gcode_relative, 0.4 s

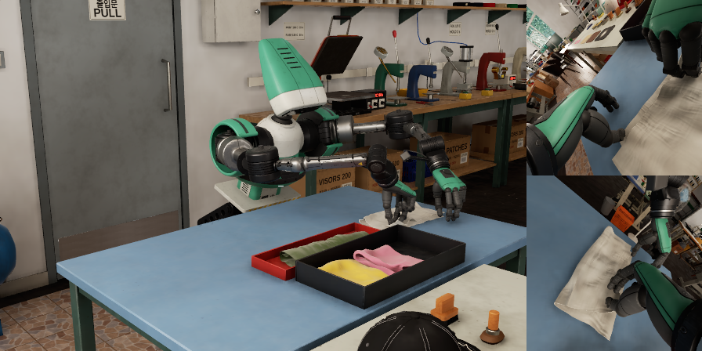R 661 -65 22, -1 0 -100, 4 100 0, 14, tips 15 32 124, 24 62 126, 6 62 126, -10 40 66, -22 39 60. L 727 93 18, 8 -6 -100, -90 43 -10, 42, tips 14 -19 124, 24 -75 126, 6 -76 126, -10 -40 66, -21 -39 60. Base. Camera 1668 -1438 555, -73 64 -23, 66 75 -1

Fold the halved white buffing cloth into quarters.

T1 G91 G1 X-0.4 Y-1.0 Z-3.6 A0.0 B0.0 C0.0 S13.8
T2 G91 G1 X-0.3 Y-0.3 Z0.7 A0.1 B0.1 C0.0 S42.5
T2 M100 (thumb) 1.4 0.8 0.9
